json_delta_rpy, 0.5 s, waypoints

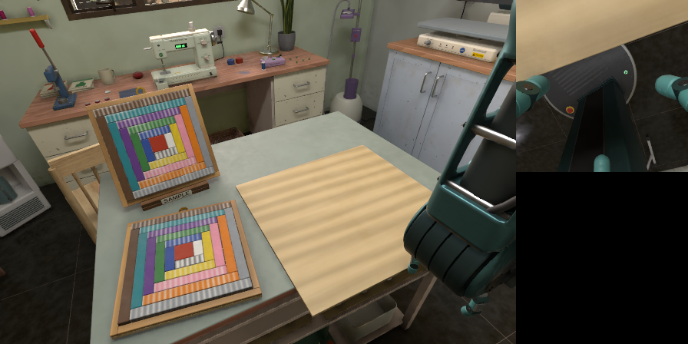R 94 -168 15, 0 0 -100, -92 -40 0, 114, tips 0 -65 153, 57 33 152, -57 33 152. Base. Camera 73 330 583, 64 -48 -60, -64 -76 -7

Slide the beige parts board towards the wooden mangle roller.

{"arm": {"position": {"x": 46.0, "y": -13.9, "z": 0.1}, "rotation": {"roll": -0.4, "pitch": 0.1, "yaw": 0.1}, "grip": 0.79, "thumb": {"thumb_x": 0.0, "thumb_y": -4.1, "thumb_z": -0.8}, "index": {"index_x": 0.4, "index_y": -0.1, "index_z": 0.0}, "middle": {"middle_x": -0.4, "middle_y": -0.1, "middle_z": 0.0}}, "base": {"forward": 0.1, "left": 0.0, "turn_left": 0.0}}
